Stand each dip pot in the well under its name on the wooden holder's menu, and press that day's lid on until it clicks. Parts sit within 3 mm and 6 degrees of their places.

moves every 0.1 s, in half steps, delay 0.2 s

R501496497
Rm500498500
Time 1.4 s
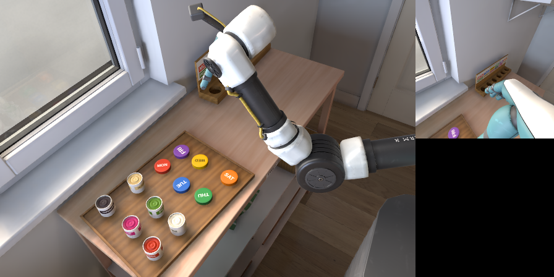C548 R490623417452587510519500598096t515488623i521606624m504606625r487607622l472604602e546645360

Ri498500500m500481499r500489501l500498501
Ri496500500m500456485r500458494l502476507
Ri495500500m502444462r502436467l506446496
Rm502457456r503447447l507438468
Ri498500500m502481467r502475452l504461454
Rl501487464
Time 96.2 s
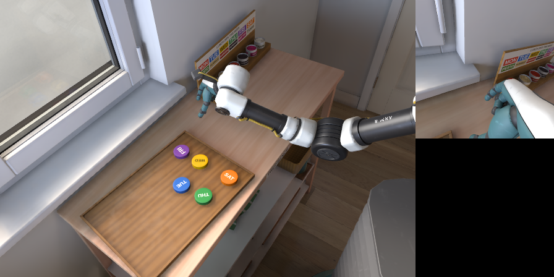C548 R475691455454589494487500599046t515505624i515589625m506543574r490541566l478539560e567680400

R464530415500490500500
R467538418500492500500
R473538433500494500500
R483530453500494500500
R492516476
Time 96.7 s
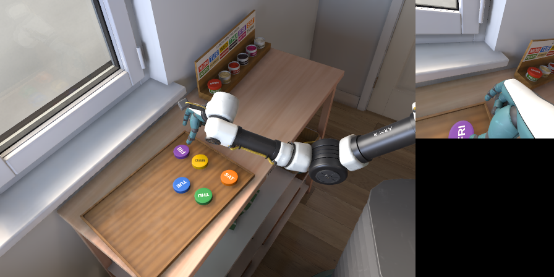C548 R465699433456589490479500598046t515505624i515589625m506543574r490541566l478539560e563682384

R498502491
hold
hold
R495512496t500504500i500496500
R489528496i500495500l500500499
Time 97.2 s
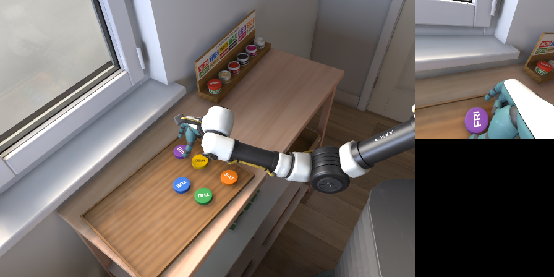C548 R463702428456589490477500597046t515505624i515589625m506543574r490541566l478539560e563682382

R491528494i500497500l501500500
R498518497t500504500i500495500
R500508497t500501500i500500501
Ri500501500
Ri500502500
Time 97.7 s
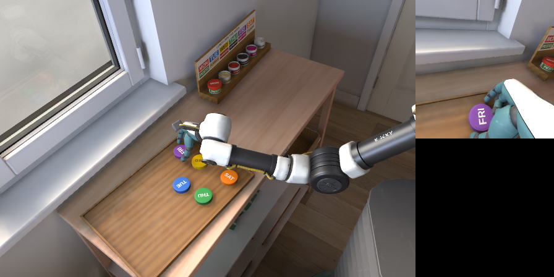C548 R461708428456589489477500597039t515509624i515583625m506543574r490541566l479539560e563682381

hold
Rt499504500i500496500
hold
Rt500505500i500495500
Ri500495500
Rt500504500i500495500
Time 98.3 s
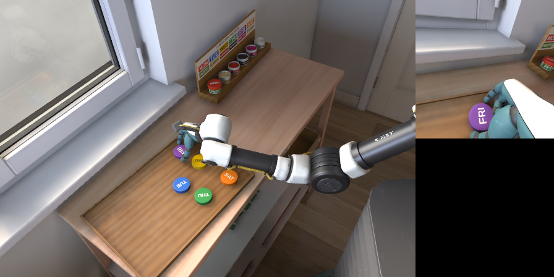C548 R461708428456589489477500597038t515510624i515582625m506543574r490541566l479539560e563682381

Rt499504500i500495500
Rt499499500i500495500
Rt499500500i500499500
Rt499506499i500495499m500500499l500501499
Rt500511499i501490499m500500497r500500497l500500498
Rt500514498i501487498l501500497
Rm500500497r500500497l501500497
R502498499t500514499i501486498m500500497r500500497
R503490498m500500497r500500497l500500497
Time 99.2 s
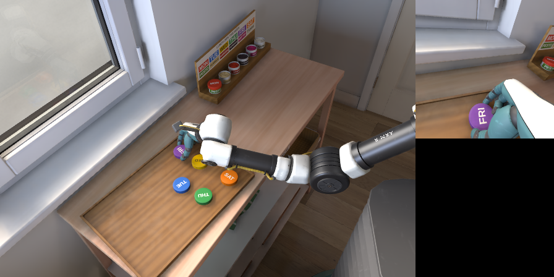C548 R461708428456589490477500597030t516514624i515576625m506544571r490541563l479539557e563682381

R504478499m500500497
R509456508501502502500t501514498m500500497r500500497l500500498
R518438521501506502500m500500497l500501498
R534436539500510500500
R548442559500512500500m500500497r500501498l500501498
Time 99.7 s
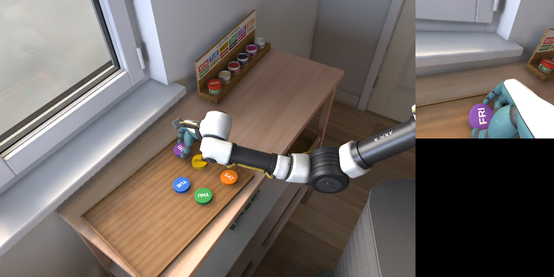C548 R462702429455589490478500598030t515515625i515576626m506544567r490540559l479539554e563682383

R555456571500514500500
R559470576500516500500
R563482578500518500500m500501499r499501499l500501499
R563490578500518500500
R562494576500518500500
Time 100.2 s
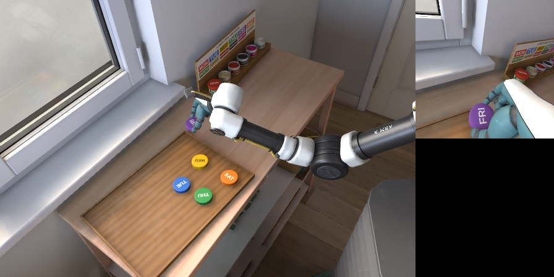C548 R474691445454589495489500599030t515515624i515576626m506544564r490541557l479540552e567682394

R560494578500518500500
R561496579500516500500
R563496578502516499500
R563496578502518499500
R562496576500518500500
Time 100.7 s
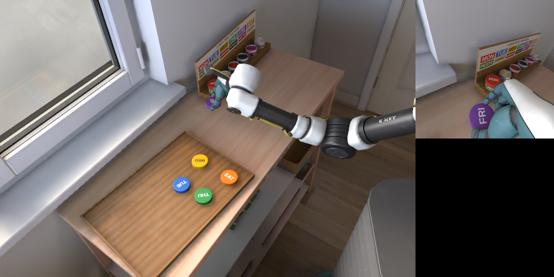C548 R490691467454589502506500600030t515515624i515576626m506545563r490542556l478541551e578682410

R561496579500518500500r500501499l500501500
R563496578500518500500
R563496578500518500500
R560496578500516500500
R561498579502516499500
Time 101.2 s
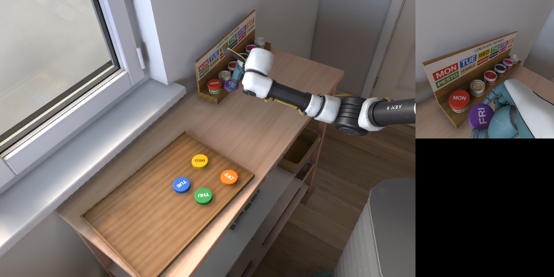C548 R509691492455589511524500597030t515515624i515576626m506545563r490543556l478542551e594675428

R562498576502516499500
R551498562500514500500
R538496544500512500500
R519496523
hold
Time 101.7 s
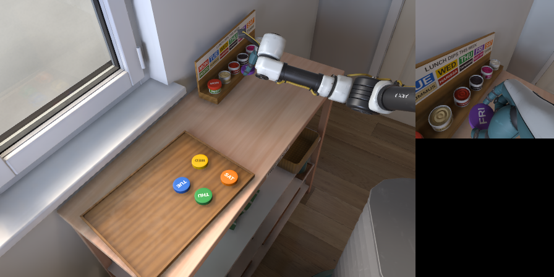C548 R522691511457589516536500593030t515515624i515576626m506545563r490543556l478542551e601668436

hold
hold
hold
R503496498
B499498500
